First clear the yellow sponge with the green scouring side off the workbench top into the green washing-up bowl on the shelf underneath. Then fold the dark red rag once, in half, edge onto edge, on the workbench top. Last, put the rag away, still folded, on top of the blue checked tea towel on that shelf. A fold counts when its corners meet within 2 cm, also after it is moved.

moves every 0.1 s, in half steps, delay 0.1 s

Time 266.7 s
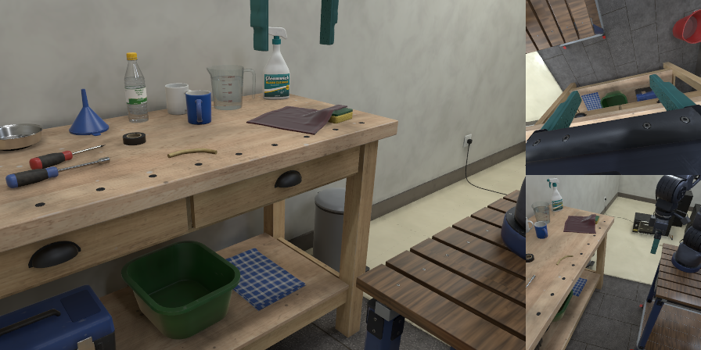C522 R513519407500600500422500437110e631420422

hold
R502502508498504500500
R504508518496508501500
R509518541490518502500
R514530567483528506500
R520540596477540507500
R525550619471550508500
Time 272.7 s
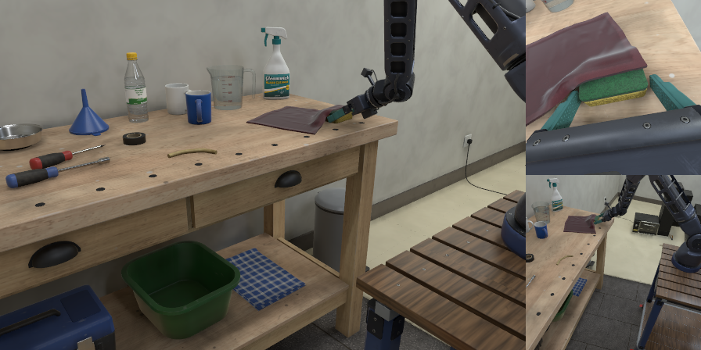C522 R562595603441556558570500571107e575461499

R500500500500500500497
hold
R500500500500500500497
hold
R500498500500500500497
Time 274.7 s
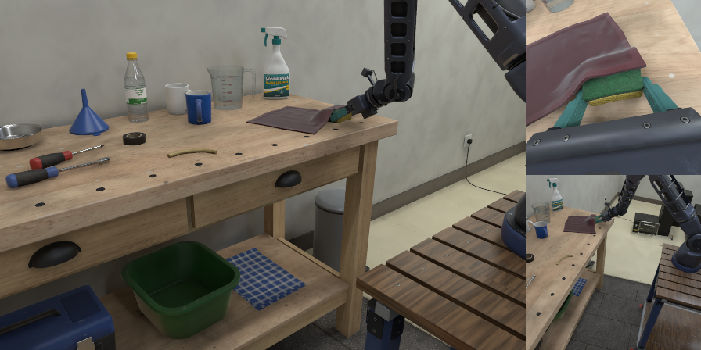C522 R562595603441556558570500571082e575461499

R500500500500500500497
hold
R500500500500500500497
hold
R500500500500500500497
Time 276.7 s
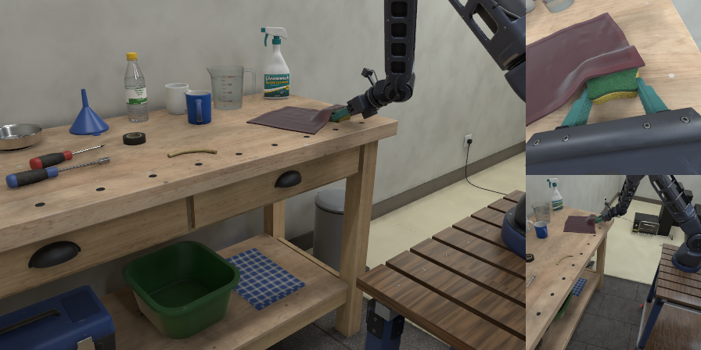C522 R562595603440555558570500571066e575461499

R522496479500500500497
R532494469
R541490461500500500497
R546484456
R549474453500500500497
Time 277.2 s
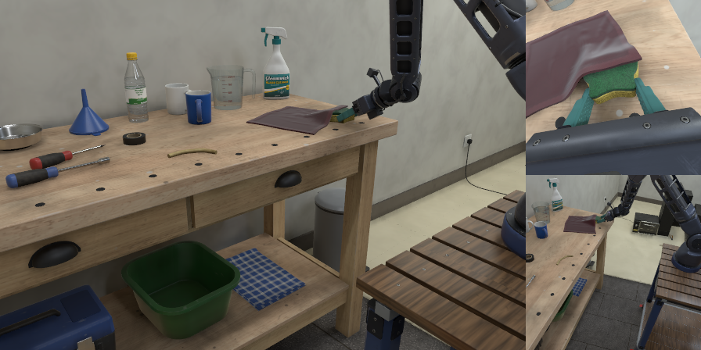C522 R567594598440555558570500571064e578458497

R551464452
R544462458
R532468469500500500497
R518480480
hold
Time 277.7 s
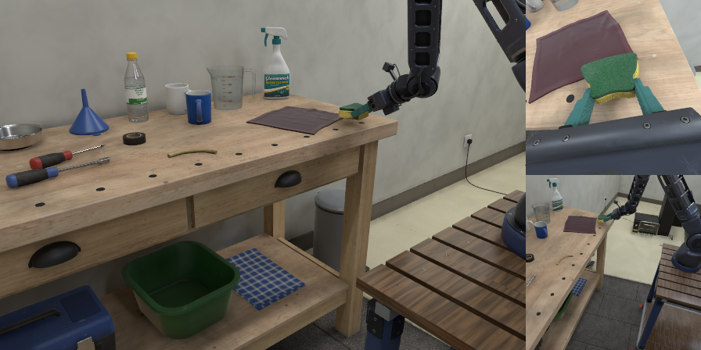C522 R576588590441555558570500571061e585451491

hold
R502498500500500500497
hold
hold
hold
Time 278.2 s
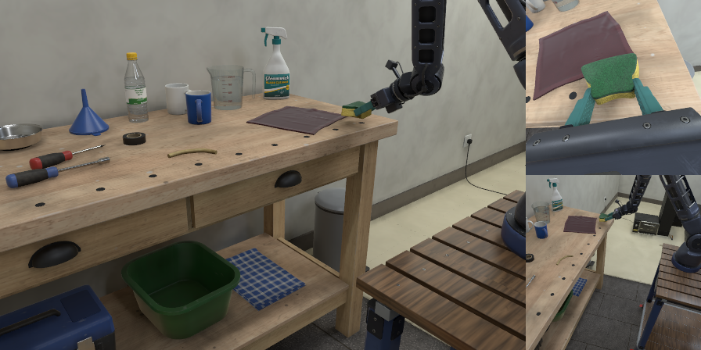C522 R577587589441555558570500571060e585450491

R499498486495500497500e497492486
R500494469491500494500
R496490435481502488500
R492488404474502483497
R482490369464498477500
R475498344459492472500
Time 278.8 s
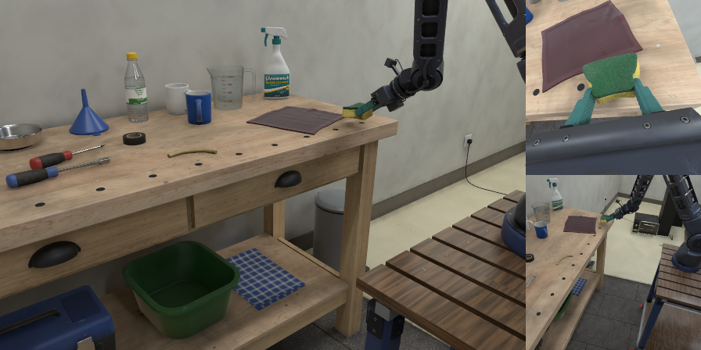C522 R576586579445565553571503571060e589442480

R464512332458482468500
R452530330460474468500e522462422
R437556340465464471500
R425580348469456472500
R416604365476450474500
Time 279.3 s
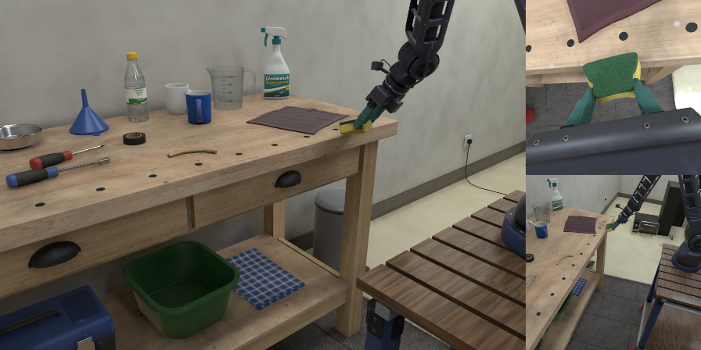C522 R567591547454585526561509579058e592435466

R411620380481448477500
R412632394484452481497
R414640404486458483500e369588540
R418646411490464484500e364598535
R420648415492470483500
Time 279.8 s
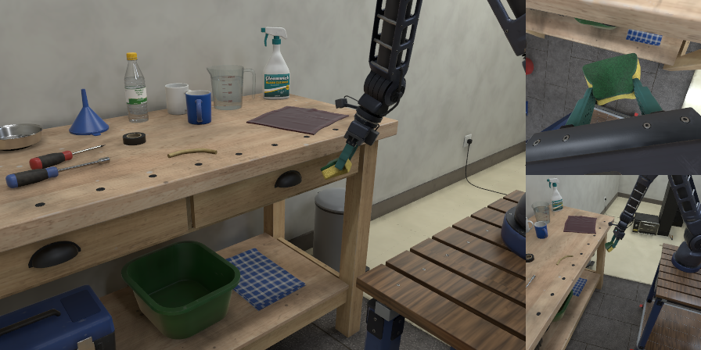C522 R549615525463593501535513593058e569449473

R423650418494478481500
R426650424496484480500
R432642431498490480500
R440626439501494484497e391604488
R454598455501496487500
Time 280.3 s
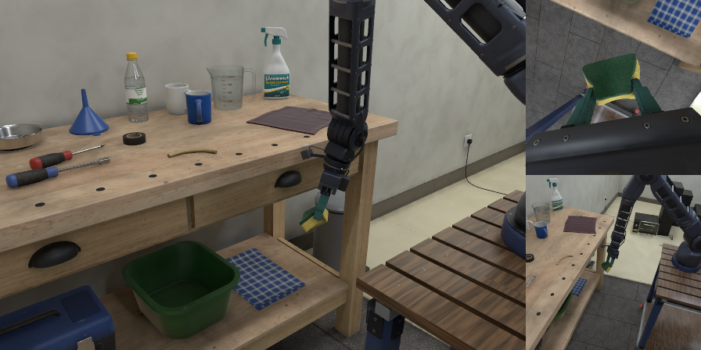C522 R535644510476597494524512596056e545470475

R467570468502498491500
R480540484
hold
R498506498502502498497
hold
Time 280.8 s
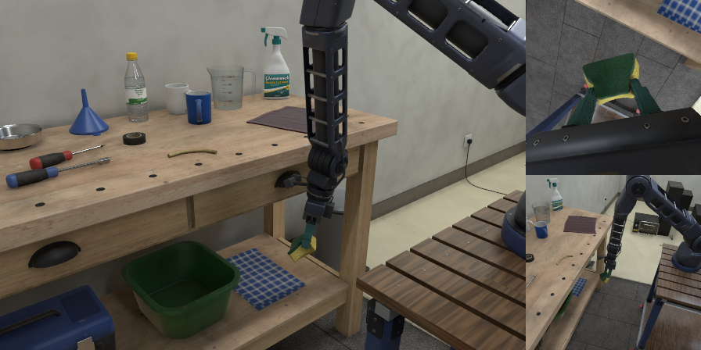C522 R529656505481598494523510597055e537478473

R500498500500500500500
hold
R500498500500500500497
R500500500500500500500
R498502498
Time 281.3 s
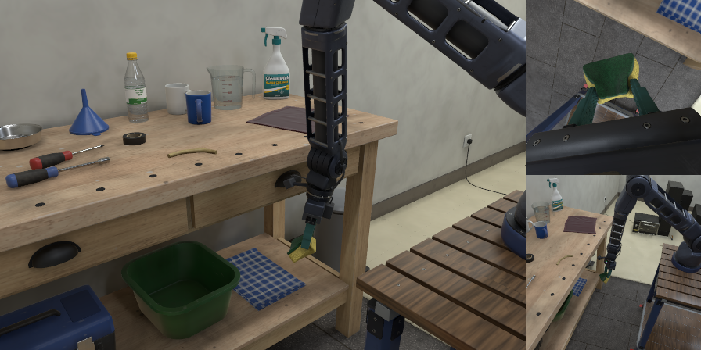C522 R529656505481598494524510597053e537478473

R491512496500500498497
R482528492503502497500
R466556485507502492500
R448582478510506490497e431576464
R428608477517510484500e410602441
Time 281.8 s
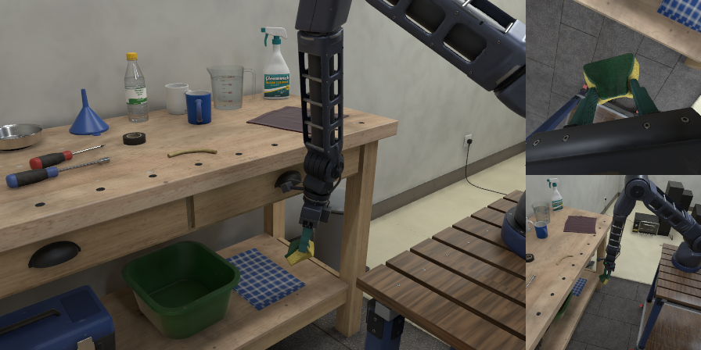C522 R526661504483598496525508597051e531484471

R412622480525514482497e398622415
R399622495535518482500
R391610515544520485497
R386590539552522487500
R383570558559522489497
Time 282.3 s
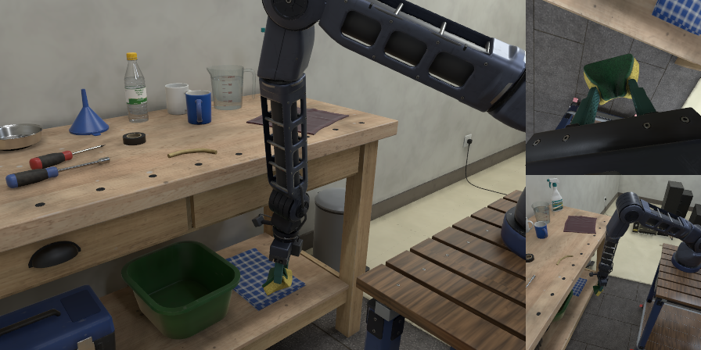C522 R508683503495598517534486593048e512509453

R383546574564522493500
R383530584567520496497
R387518592565518498500
R391512595561514499497
R396510596557512500500
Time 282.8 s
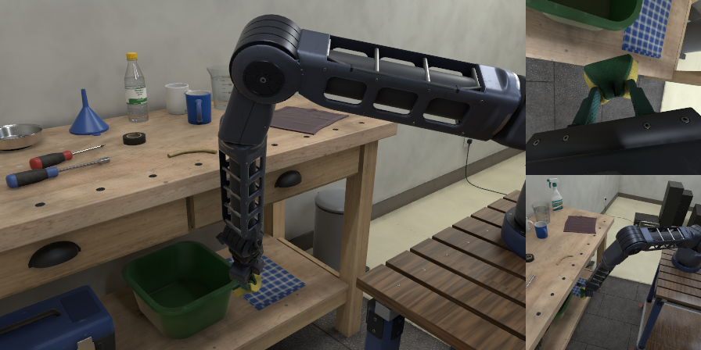C522 R486692518505584555544449574044e502535430

R400512597552508503497e486638462
R404516596546506505500e492638481
R407522593540502508497
R407530591533498509500
R409540591525494511497
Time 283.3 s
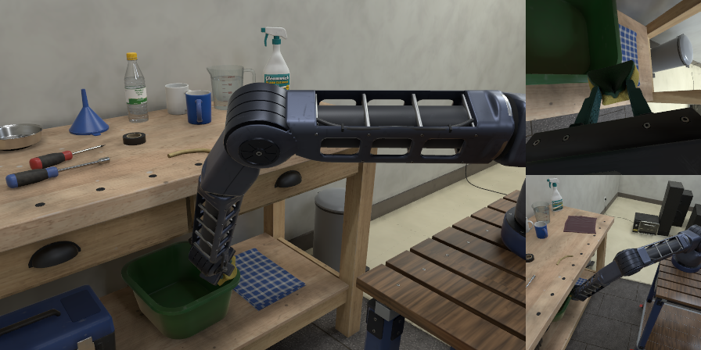C522 R467696536508563578549430552041e501561428

R410554589515490515500
R410570585508484519497
R411590580496478521500e527624570
R413606574485472524497e533622579
R421618562472468524500
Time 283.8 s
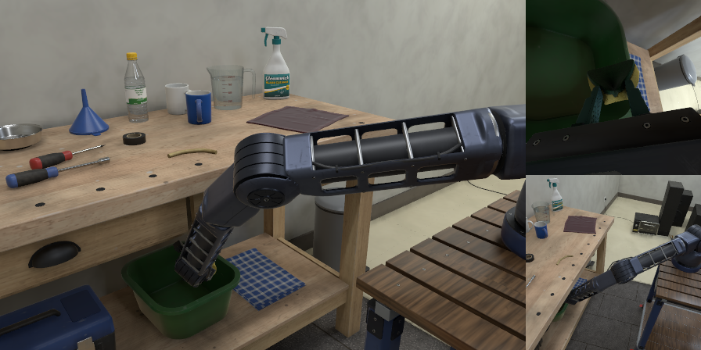C522 R450709553495557582552432551036e504584441

R431620549467464526497
R442612535464464522500
R454600524465468520497
R464582516468472515500
R473570510472476512497
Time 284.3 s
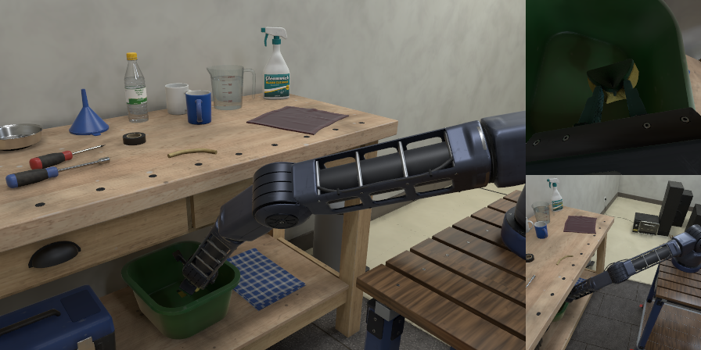C522 R438731561470570565548452574033e513601458

R481556506475480509500
R485542505479484508497
R489530506485488507500
R493518506491492504497
hold
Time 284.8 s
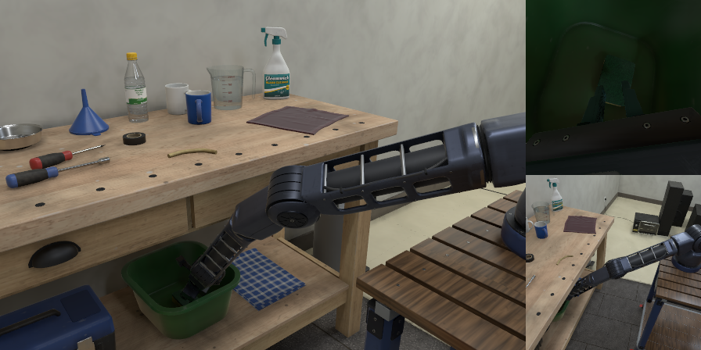C522 R434741562459576550541466585024e519606471

R496502501498498502497
hold
R500500500500500500497
hold
R500498500500500500497
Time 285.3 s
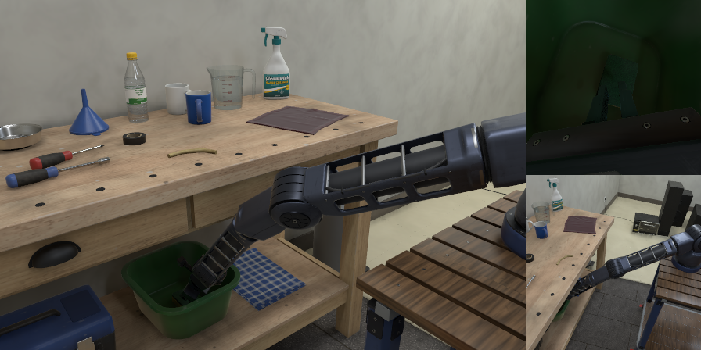C522 R434742562458576549540468586018e520606472

hold
R500500500500500500497
R500500500
R500500500500500500497
hold
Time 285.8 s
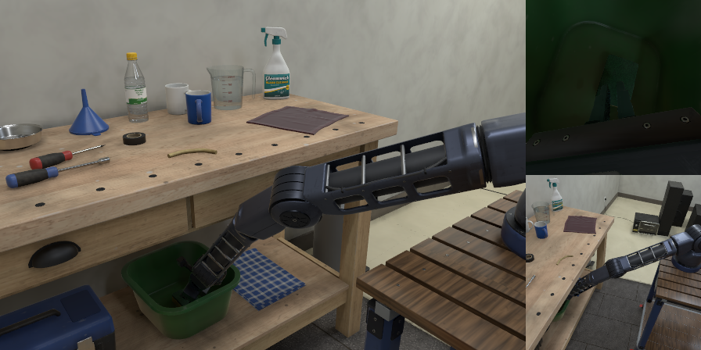C522 R434742562458576549540468586008e520607472

R500500500500500500497
hold
hold
hold
hold
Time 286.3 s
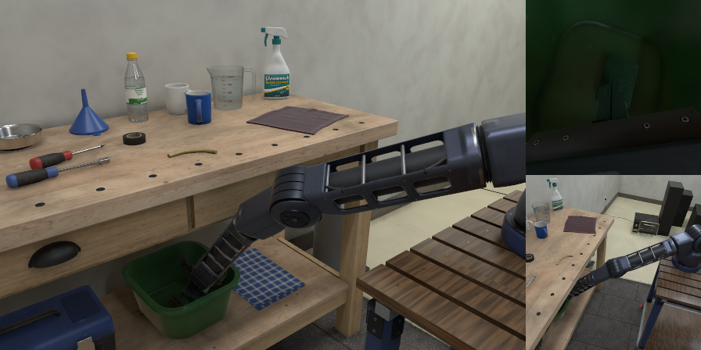C522 R434742562458576549540468586000e520607472

R498494498502500500500
R493488495
R485478487508502498500
R479464478512504498500
R480448461517504492500
R490432451520502488500
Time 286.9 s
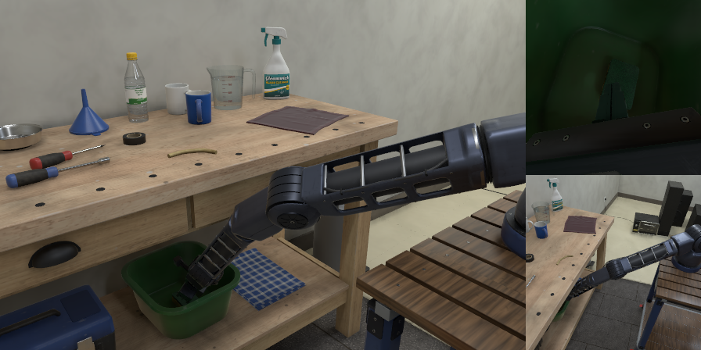C522 R431737559459574553541463583000e516604465

R505424438522500479500
R520420432523498475540
R536420429522496469500
R548422426519492465500
R560422426517490464500
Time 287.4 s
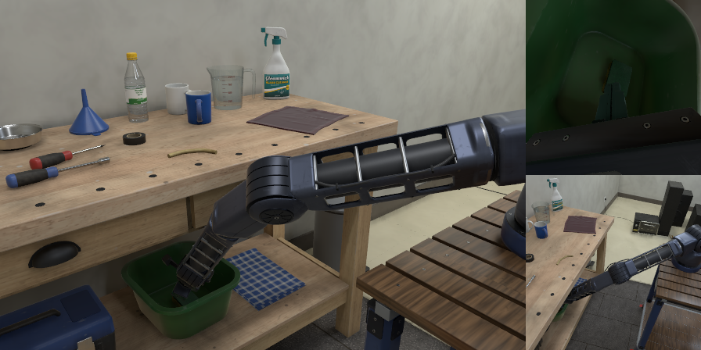C522 R434722547470572563531445577017e506587444

R568424424516488460500
R576424423516486458500e476384425
R582422423515486456500
R586420422513482456500
R590418426513480454500
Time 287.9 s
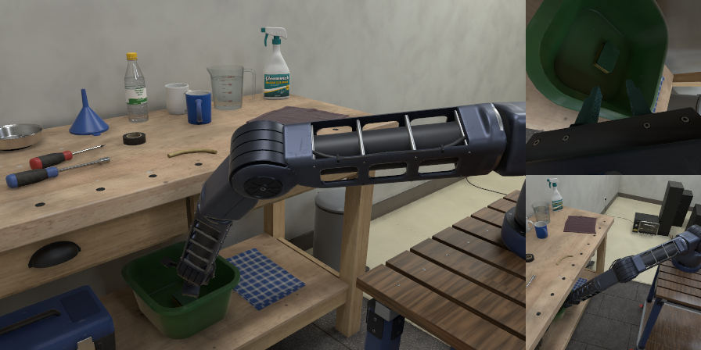C522 R448707532483571568508432573040e501565429

R593414427511478455500
R595414429509476455500
R598412430507472456500e508388431
R596412434505470456500e513394428
R588416440503470458500e516404431
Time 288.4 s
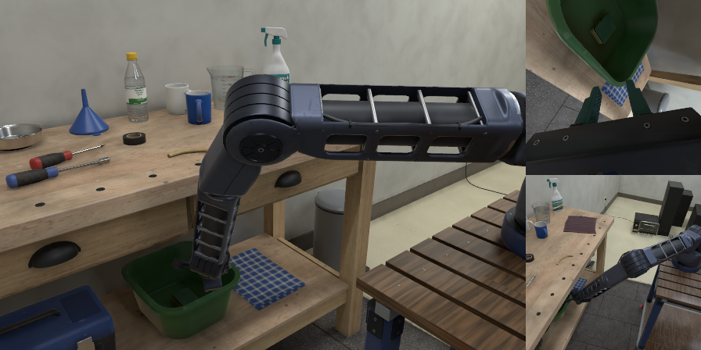C522 R466690518492570571475430567040e501544414

R577424451500472463500e518416439
R560442465500476471500e515436454
R544458476500482480500e512454469
R525476484e507472484
Re503484495
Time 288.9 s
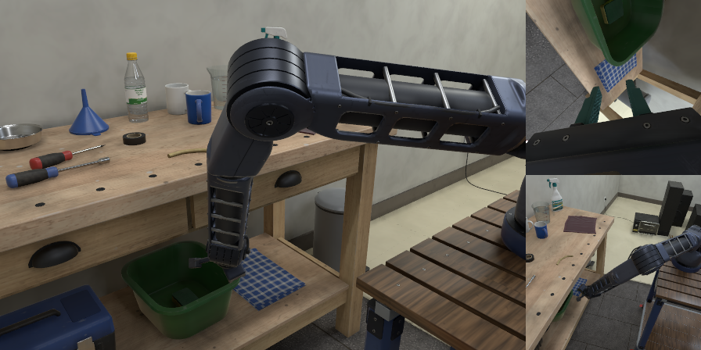C522 R477678511494571570452437561040e504533404

hold
R502498500
hold
hold
R507492496499496496500
R515482493498492492500
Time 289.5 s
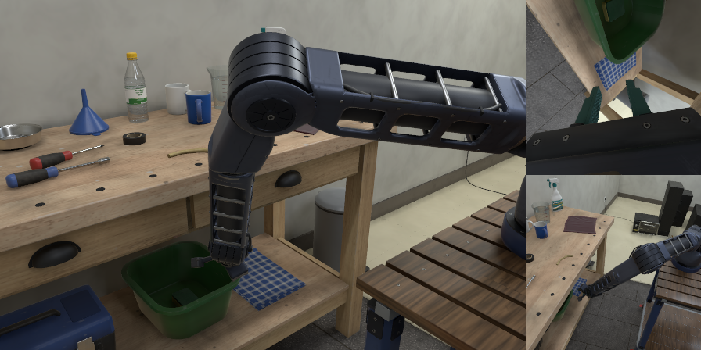C522 R478678511494572570451437561040e504532404

R528468486498486488500
R535456482497480484500e515468454
R537452482496478482500e516454470
R536454484494478483500
R536454486495478485500
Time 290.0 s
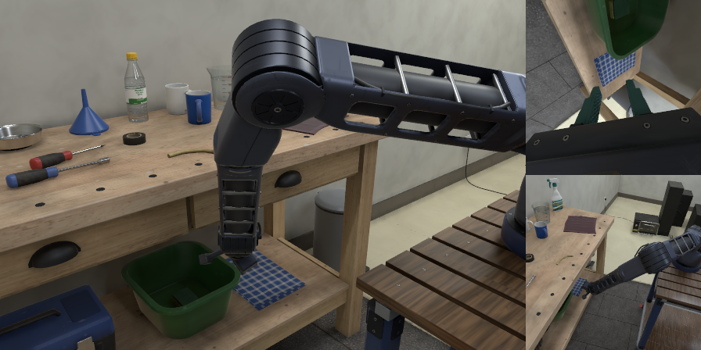C522 R484670507493574567438444555040e506524398

R536452486493478485500
R539440483492472481500
R545428482487464478500
R552414483484456475500
R554408486480452474500
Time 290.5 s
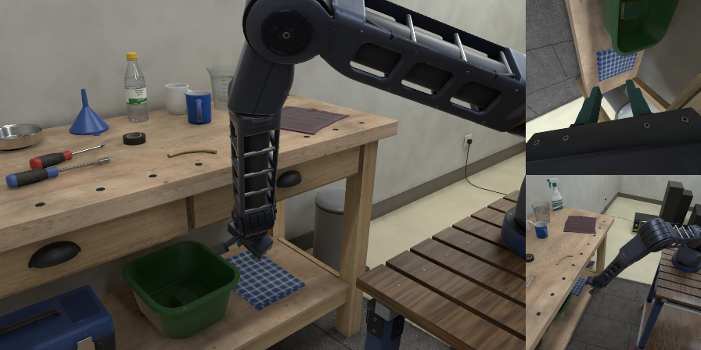C522 R492658504490579560422456544040e513501413

R553402489478448474500
R552398495476446474500
R551392501474444473500
R548390506472442473500
R545390511470442474500
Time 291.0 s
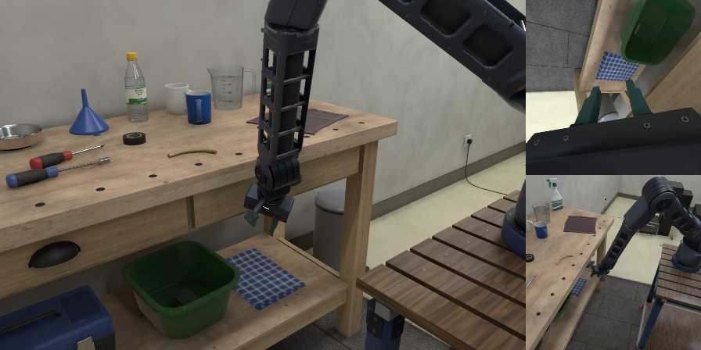C522 R502638503486589542404477517040e531470433

R544392515468444476500
R539394520469446478500
R538396527469448478500
R533398532469450480500
R533398538467454480500
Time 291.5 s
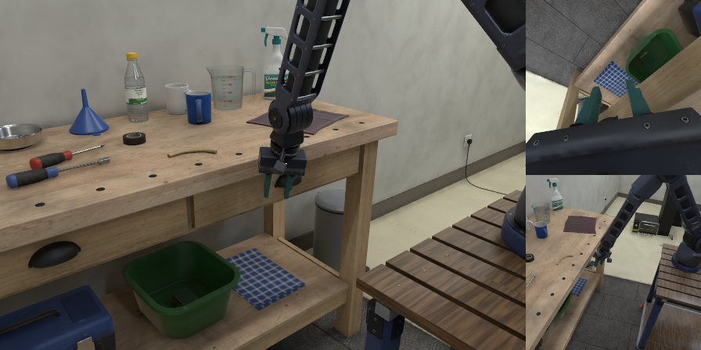C522 R510618507489598518402492484040e555450450

R531394549466456483500
R529390561464460485500
R525386579463466488500
R520388596461472492500
R515402611464480493500
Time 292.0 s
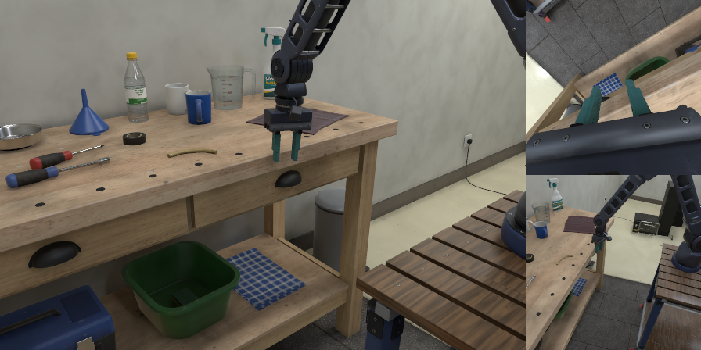C522 R515597519497600493409494460040e573443464

R511418627467484497500
R505442638477480497500
R503464647485472495500
R502486653499458494500
R503504659509444494500
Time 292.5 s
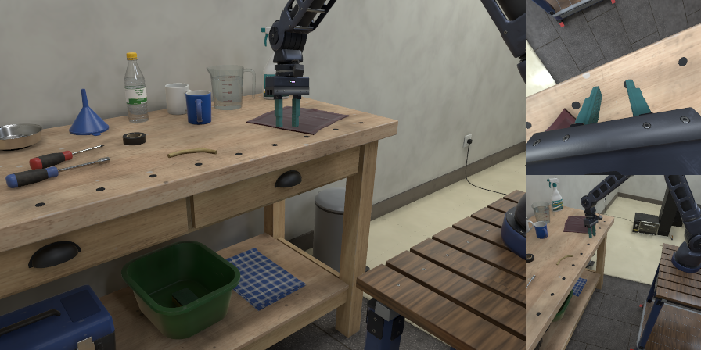C522 R517585546502597478416490446040e574450481

R498516662520436500500
R492520663528436504500
R486516644529450510500
R482510618525466513500
R483506583519480514500
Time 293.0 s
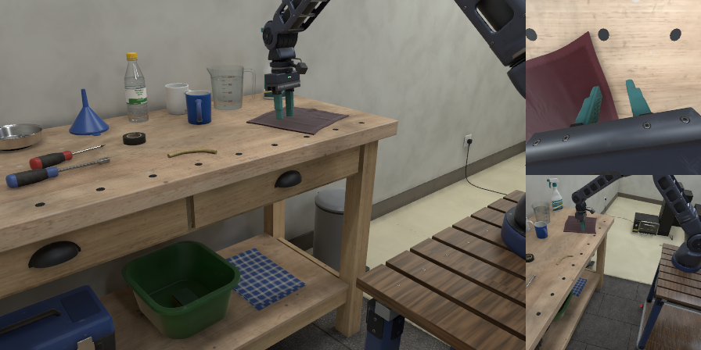C522 R516588575506600494442498419040e571460493

R487502552513490512500
R492502528508496509500
hold
hold
hold
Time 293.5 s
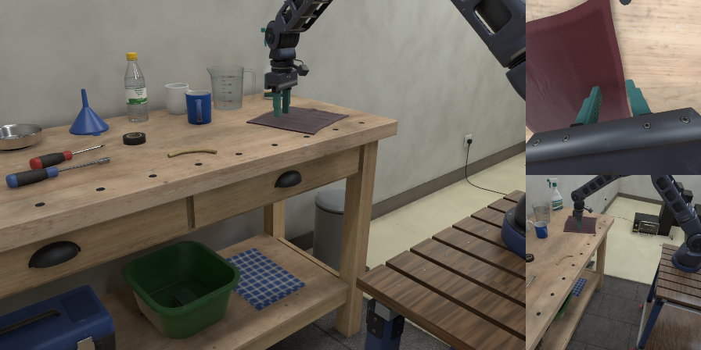C522 R514588582500600500445500416040e573461496

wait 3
R500510498
R499520496
R499536494
R499546494
R499548494
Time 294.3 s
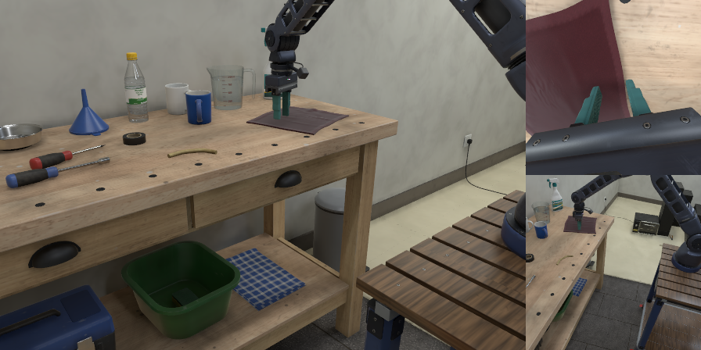C522 R514592581500600500445500416040e571462497

R499542494
R499528496
R500518498
R500512498
R500508498
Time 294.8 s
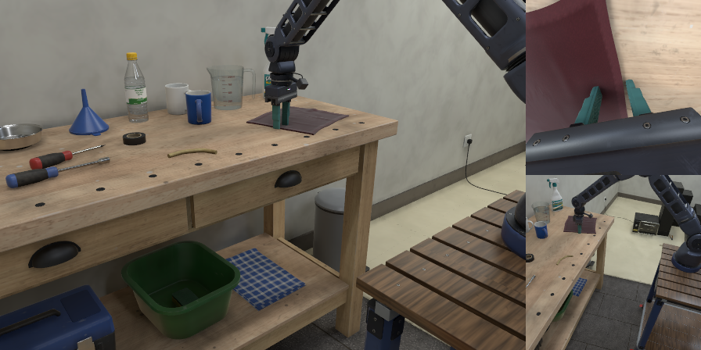C522 R514598581500600501445501416040e570464498

R500506498
hold
hold
R500504498498500500490
hold
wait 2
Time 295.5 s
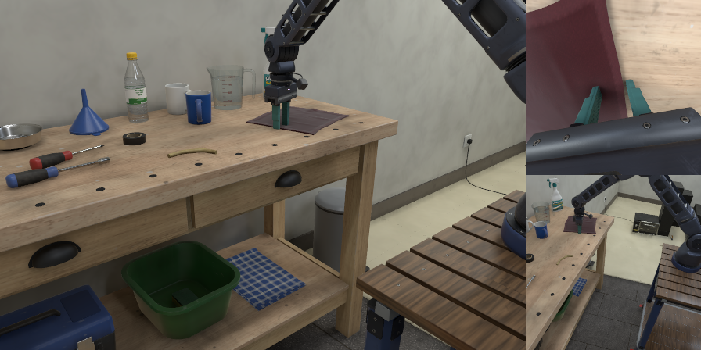C522 R514598581500600501445501416031e570464498

R500504498498500500497
hold
R500506498498500500490
R500506498498500500490
hold
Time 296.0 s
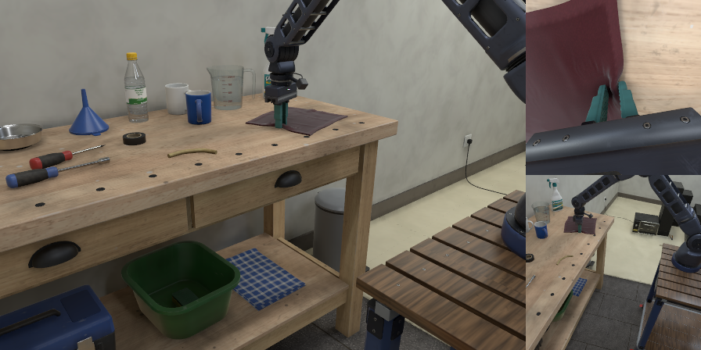C522 R514598581500600500445501416018e570464498

R500504498
R500504498500500500491
hold
R500506498500500500495
R500506498498500500495
hold
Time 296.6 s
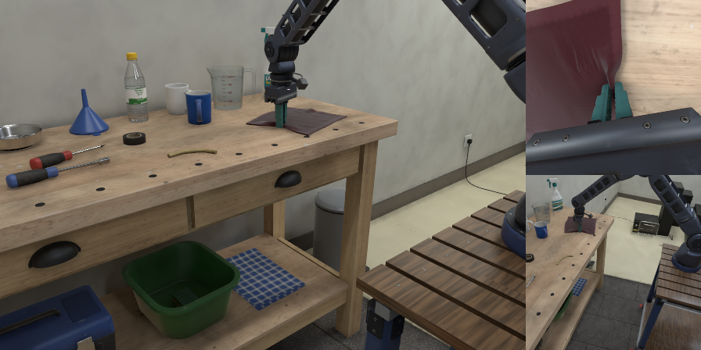C522 R514598581501600501445501416008e570464498

R500504498
hold
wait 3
R503496503
R506488509
R511472522
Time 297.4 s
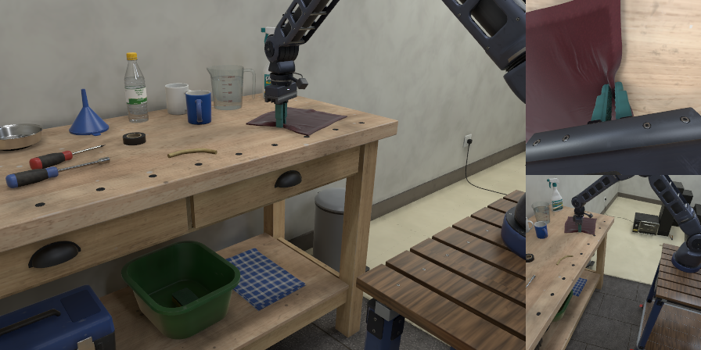C522 R514597581500600500445500416007e570464498

R515454534498500502500
R523438548495500505500
R531432557490500508500
R539434569482500512500
R546444574473500518500
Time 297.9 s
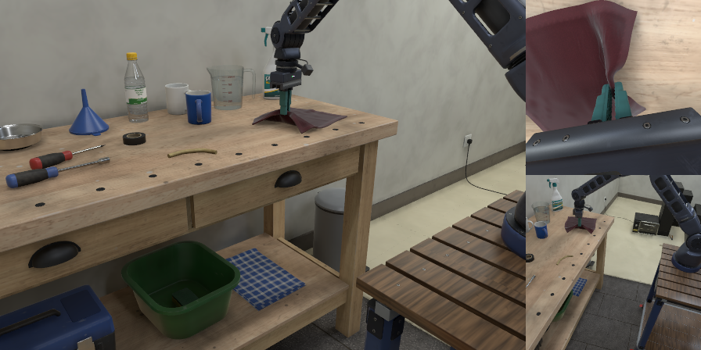C522 R518586590497600495445494416007e577463502

R550460581466500522500
R554478582462500524500
R552496583461500527500
R552512581463500526500
R549526575466500524500
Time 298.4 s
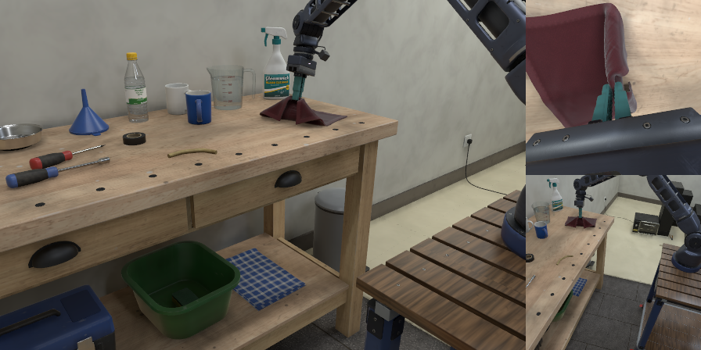C522 R528582606482594472448466421006e591474521

R546532570470500521490
R540538563475500516500
R536542556479500515500
R531542549482500512500
R530538543486500509500
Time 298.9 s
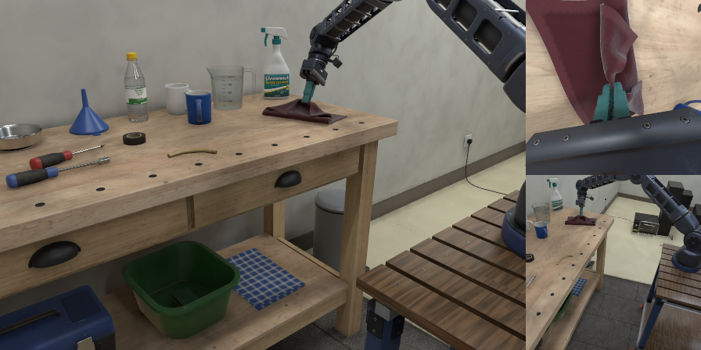C522 R536589618471585456453447429005e598492537

R521528532489500506500
R515520521493500506500
R507510513
hold
hold
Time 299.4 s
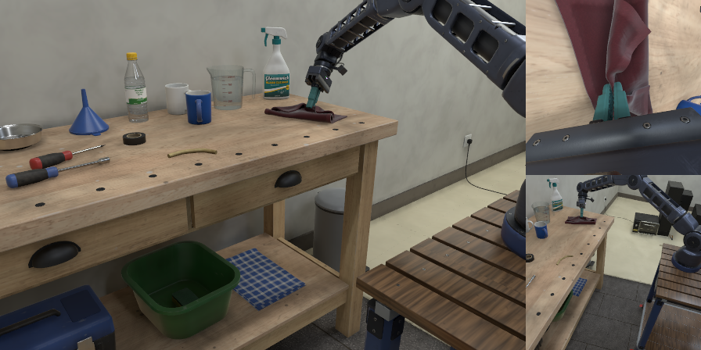C522 R539594623468582452456442431005e601501542

hold
hold
hold
hold
hold
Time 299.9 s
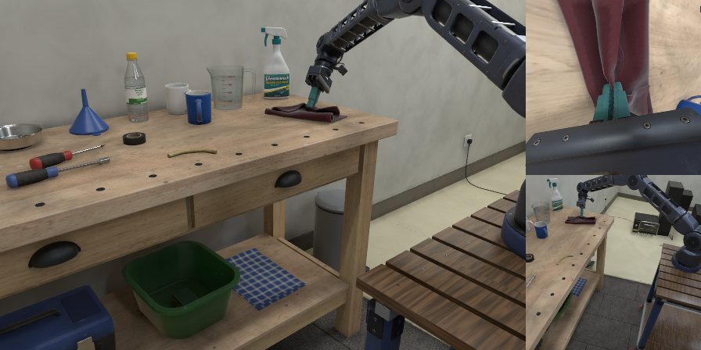C522 R539594623468582452456442431005e601501542

hold
hold
hold
R500500500500500500510
hold
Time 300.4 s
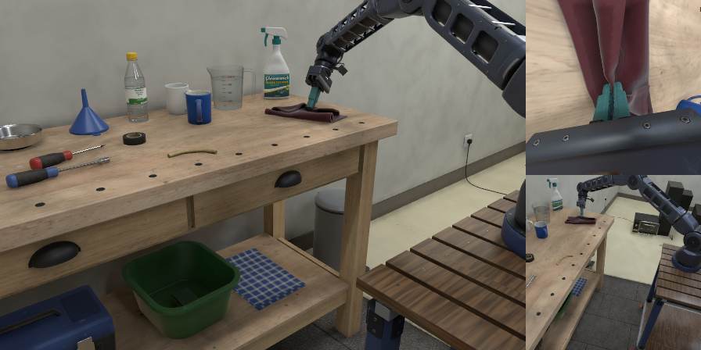C522 R539594623468582452456442431005e601501542

hold
hold
R500500498500500500497
hold
R500500500500500500509
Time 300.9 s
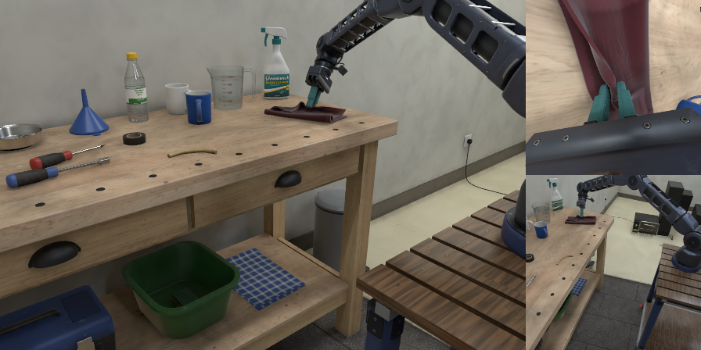C522 R539594623468582452456442431015e601501542

R500498500
hold
hold
R500500500500500500513
hold
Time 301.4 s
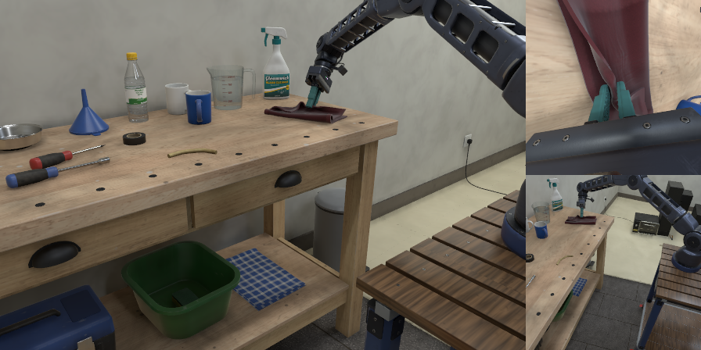C522 R539594623468582452456442431027e601501542

R500498500500498500500
R500488500504488501500
R502474500511476502500
R500454498521452504500
R499442494532430505493
